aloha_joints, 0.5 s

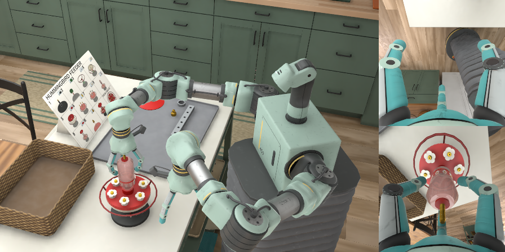R joints 95 25 -82 78 -132 125 97, 575 -143 248, 0 0 -100, -4 100 0, 70, tips 0 -43 146, 37 22 146, -37 21 146. L joints 110 35 -86 110 -111 122 -55, 429 144 324, 0 0 -100, 0 -100 0, 142, tips 0 82 147, 71 -41 147, -71 -41 147. Torso joints 376. Base. Camera 632 1031 1362, -19 -76 -63, -97 23 1
[1.922, 0.617, -1.503, 1.928, -1.942, 2.130, -0.957, 1.00, 0.000, 0.082, 0.147, 0.071, -0.041, 0.147, -0.071, -0.041, 0.147, 1.656, 0.439, -1.430, 1.359, -2.300, 2.187, 1.694, 0.49, 0.000, -0.043, 0.146, 0.037, 0.022, 0.146, -0.037, 0.021, 0.146, 0.376, 0.000, 0.000, 0.000]

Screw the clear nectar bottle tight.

[1.917, 0.618, -1.503, 1.931, -1.944, 2.127, -0.954, 1.00, 0.000, 0.082, 0.147, 0.071, -0.041, 0.147, -0.071, -0.041, 0.147, 1.727, 0.444, -1.563, 1.361, -2.143, 2.053, 0.585, 0.49, 0.000, -0.043, 0.147, 0.037, 0.022, 0.146, -0.038, 0.022, 0.146, 0.378, 0.000, 0.000, 0.000]
